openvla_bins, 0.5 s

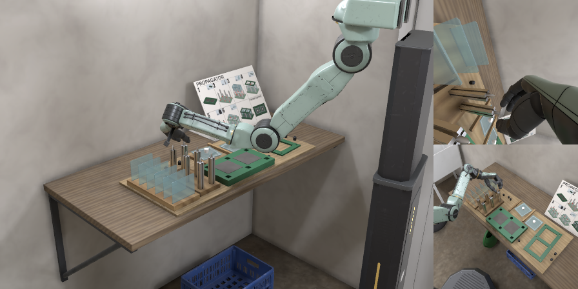R -138 -25 2174, 50 44 75, -71 -29 64, 28, tips 20 32 149, 31 79 150, 8 80 150, -13 49 79. Base. Camera 1913, 0 -91 -41

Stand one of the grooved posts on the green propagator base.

129 145 137 130 128 128 61 128 128 128 128 128 128 128 128 128 128 128 128 128 128 128
